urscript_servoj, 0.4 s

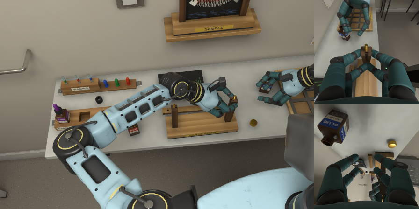R joints 41 62 -52 110 -90 57 39, 482 -161 102, 22 59 -77, -97 15 -16, 33, tips 19 -25 131, 19 25 131, -19 25 131, -19 -25 131. L joints 65 44 -79 108 -79 45 -131, 433 -22 139, 0 -78 -63, -100 1 -1, 13, tips 18 14 129, 19 -15 130, -19 -3 129, -19 6 129. Torso joints 713. Base. Camera 11 199 894, 51 1 -86, -10 -99 -7
servoj([0.7136, 1.0817, -0.8991, 1.9151, -1.5756, 0.9945, 0.6857]) # right
rq_move(179) # right
set_thumb([0.019, -0.025, 0.131]) # right
set_index([0.019, 0.025, 0.131]) # right
set_middle([-0.019, 0.025, 0.131]) # right
set_ring([-0.019, -0.025, 0.131]) # right
servoj([1.1282, 0.7738, -1.3821, 1.8932, -1.3792, 0.7884, -2.2927]) # left
rq_move(225) # left
set_thumb([0.018, 0.014, 0.129]) # left
set_index([0.019, -0.015, 0.130]) # left
set_middle([-0.019, -0.003, 0.129]) # left
set_ring([-0.019, 0.006, 0.129]) # left
set_torso([0.713])
set_base([0.000, 0.000, 0.0000])

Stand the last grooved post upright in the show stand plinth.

servoj([0.7138, 1.0818, -0.8993, 1.9156, -1.5764, 0.9947, 0.6863]) # right
rq_move(180) # right
set_index([0.019, 0.024, 0.131]) # right
set_ring([-0.019, -0.026, 0.131]) # right
servoj([1.1076, 0.7708, -1.3899, 1.8810, -1.3855, 0.7750, -2.3135]) # left
rq_move(255) # left
set_thumb([0.018, -0.006, 0.119]) # left
set_index([0.019, 0.021, 0.108]) # left
set_middle([-0.019, 0.024, 0.108]) # left
set_ring([-0.019, -0.022, 0.108]) # left
